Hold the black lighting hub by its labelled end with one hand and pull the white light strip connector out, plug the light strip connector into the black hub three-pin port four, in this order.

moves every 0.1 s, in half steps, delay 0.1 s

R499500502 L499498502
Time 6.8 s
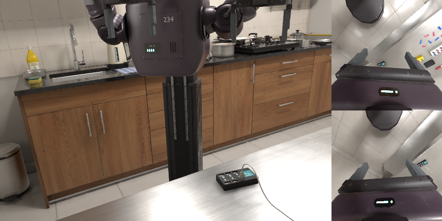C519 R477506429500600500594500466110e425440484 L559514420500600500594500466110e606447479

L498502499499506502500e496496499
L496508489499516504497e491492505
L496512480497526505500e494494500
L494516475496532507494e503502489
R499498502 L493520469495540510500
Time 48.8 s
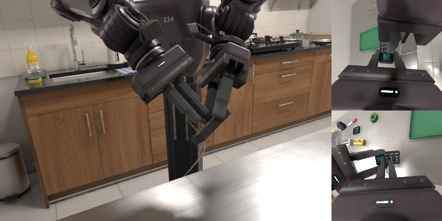C519 R514541358562572469427539445009e434480450 L517541356468571438472556578039e595457438

R509510501
R511510501
R509508501
hold
hold
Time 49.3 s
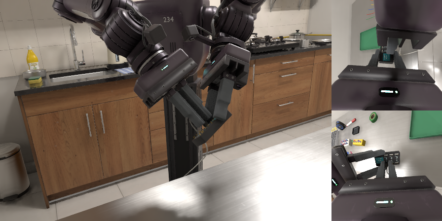C519 R515542357562572469426539445009e436481449 L518542356469571437472556578039e595457438

R503504503494502495500
R505504503489506491500
hold
R503504503498500499500
R505506503509494508500
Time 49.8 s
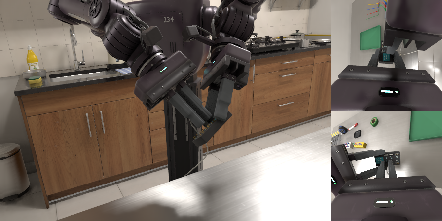C519 R515542357564568464427540445009e432482450 L518542356469571437472557578039e595457437

R507506502519490515500
R507504502514492512500
hold
R501504504494502495500 L490488507
R501504504489506491500
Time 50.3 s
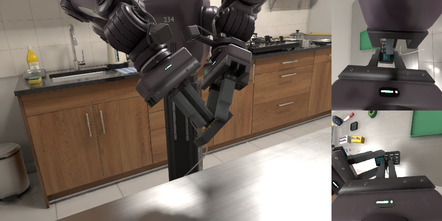C519 R515542357560576474427539445009e441481448 L518542356469571437472556578039e595457437

R501504504
hold
hold
R503498503
R495494506
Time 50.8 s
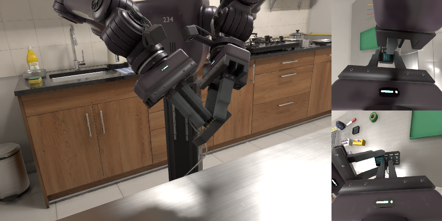C519 R515542357562572469427539445009e436481449 L518542356469571437472557578039e595457437

R492490509
R492490507
R495494506
hold
hold
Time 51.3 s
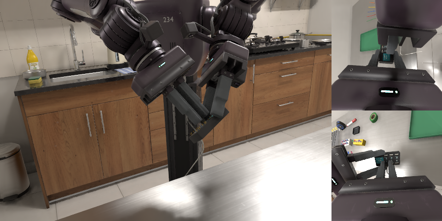C519 R514541358562572469427539445009e435480449 L517541356467570437472556578039e596457438

R497496505500500500516
hold
hold
hold
hold
hold
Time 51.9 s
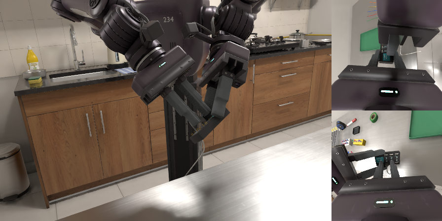C519 R514541358562572469427539445025e434480450 L517541356467571437472556578039e596457438

hold
hold
R492490507
R483480512
R474472516
R467470521 L499498504
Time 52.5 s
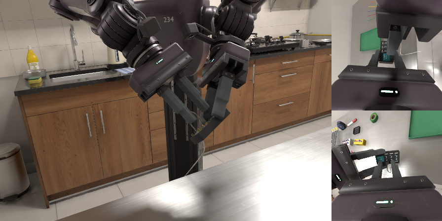C519 R513540358562572469426539445025e432479450 L517541356467571437472556578039e596457438

R460466525 L505504503
R455466531 L513512500501502504500
R446466535 L515516500505504511500
R439468540 L516518504507506517500
R441474539 L519522507510506520500
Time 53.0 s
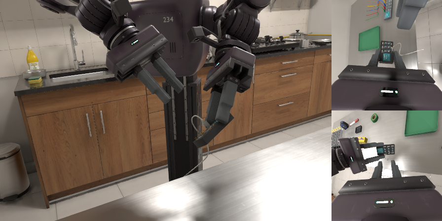C519 R500530365562572469426539445025e420473457 L519544356464570439471554579039e599460438

R447482537 L521524508511508522500
R456488532e466490527 L524530511514510525500
R464492526e475490522 L527534515517510528500
R475494520 L528536516518510530500
R482496516 L524538518518512530500
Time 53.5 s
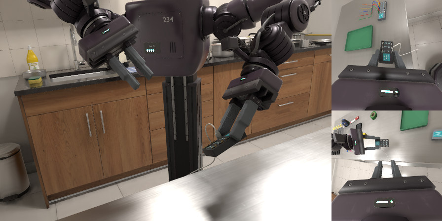C519 R487526374562572469426539445025e408469466 L525552358444567451467536587039e613476443

R488498510 L522538516519512528500
L520540517520512525500
L515538516520512525500
L514536512520512525500
L512536511514510519500
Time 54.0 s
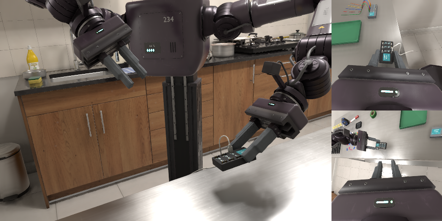C519 R484526376562572469427539445025e406469468 L531563362423556471472511595039e618488444

L507538508510506512500
L504534505
L501530504
L501520504
L501512504
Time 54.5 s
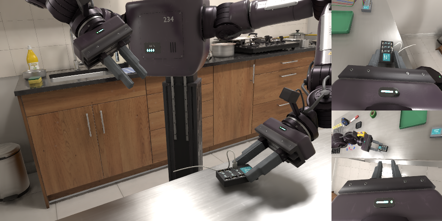C519 R485526376562572469427539445025e406469468 L533573362416550479476500597039e614491438

hold
R499498502
hold
hold
hold
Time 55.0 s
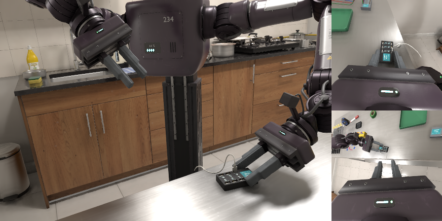C519 R484525376562572469427539445025e406469468 L533575363416550479476500597039e614492437

hold
hold
hold
hold
hold
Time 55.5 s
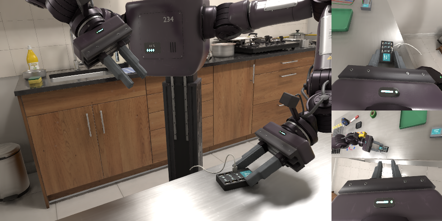C519 R484525376562572469427539445025e406469468 L533575363416550479476500597039e614492437

hold
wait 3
L499500502499500498517
hold
hold
hold
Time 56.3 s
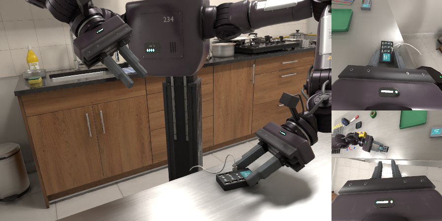C519 R485525376562572469427539445025e406469468 L533575363416550479476500597039e614492437

hold
hold
L501494504
L511492507
L521488508
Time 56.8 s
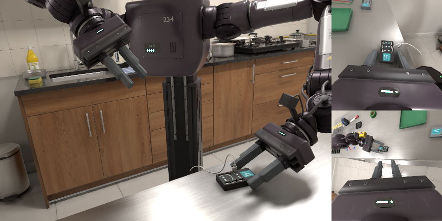C519 R484525376562572469427539445025e406469468 L533575362416550479476500597056e614492437

L530482510
L535474512
L537468512e527514542
L537466512e532538549
L533464511
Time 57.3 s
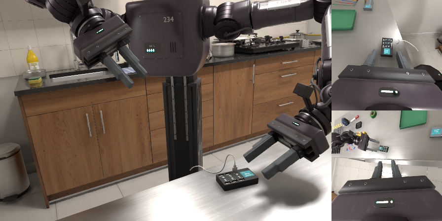C519 R485525376562572469427539445025e406469468 L542570364416550479476500597056e620494446

L525458513e518584545
L524456516e509574535
L526462517502500499500e504538520
L518460511
L513464509
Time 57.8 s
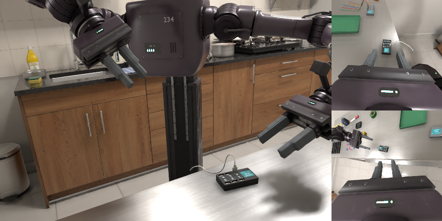C519 R484525376562572469427539445025e406469468 L549560366416550479476500597056e624512457

L508472506
L504484505
hold
hold
hold
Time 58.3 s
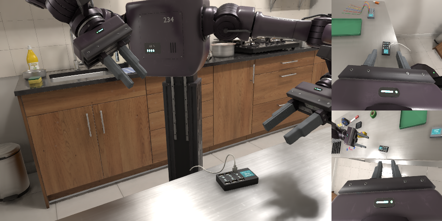C519 R485525376562572469427539445025e406469468 L551555367416550479476500597056e624514458

hold
hold
hold
hold
hold
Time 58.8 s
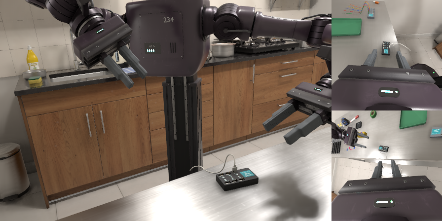C519 R485525376562572469427539445025e406469468 L551555367416550479476500597056e624514458

hold
